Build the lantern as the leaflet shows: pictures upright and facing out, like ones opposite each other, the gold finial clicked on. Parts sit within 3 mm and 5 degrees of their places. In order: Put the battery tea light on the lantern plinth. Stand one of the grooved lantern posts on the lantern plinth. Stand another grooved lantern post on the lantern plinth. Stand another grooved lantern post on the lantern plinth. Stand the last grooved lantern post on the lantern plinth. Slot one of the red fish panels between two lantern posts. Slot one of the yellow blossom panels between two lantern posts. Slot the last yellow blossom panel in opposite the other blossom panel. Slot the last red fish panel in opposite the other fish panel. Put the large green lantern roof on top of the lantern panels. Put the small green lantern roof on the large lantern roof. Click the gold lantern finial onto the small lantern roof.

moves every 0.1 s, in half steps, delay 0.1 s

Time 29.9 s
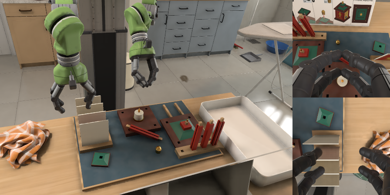C536 R449615394500600500406500466062t518461647i518539647m482539646r482461647e429569467 L507611426520576438405499469000t519507647i518494647m482493647r482507647e507581538

R486490499 L499496503501494502500t500493496i500513493m500514493r500486493
R468478498 L499494503504486502500t500504499i500498498m500499498r500501498
R447466492 L498494501504480502500t500513500i500486500m500487500r500513500
R430458488 L497496499504478502500t500513501i500484501m500485500r500515500
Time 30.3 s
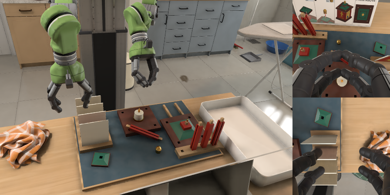C536 R445612393500600500406500466062t518461647i518539647m482539646r482461647e426567466 L507610426523578441407499463000t519509646i518494645m482493646r482507646e506581536

R424452485 L496494498507478503500
R426454486 L498494497508476505500
R440462489 L500496496506474506500
R459472494 L500496496506470506500
